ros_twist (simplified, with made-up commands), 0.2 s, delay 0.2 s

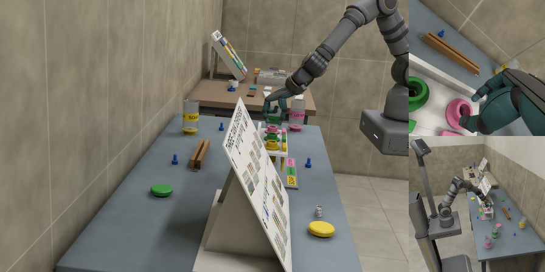R 514 153 140, 0 0 -100, 90 -43 0, 17, tips 13 18 105, 13 58 106, 5 36 57. Base. Camera 683 1686 539, 3 -96 -29, -100 -5 6

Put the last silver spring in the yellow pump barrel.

twist: {linear: {x: -0.055, y: 0.213, z: -0.006}, angular: {x: 0.00, y: 0.00, z: 0.41}}
gripper: {position: 0.022}
thumb: {thumb_x: 0.000, thumb_y: 0.000, thumb_z: 0.000}
index: {index_x: 0.000, index_y: 0.000, index_z: 0.000}
middle: {middle_x: 0.000, middle_y: -0.002, middle_z: 0.006}
cmd_vel: {linear: {x: 0.000, y: 0.000}, angular: {z: 0.00}}
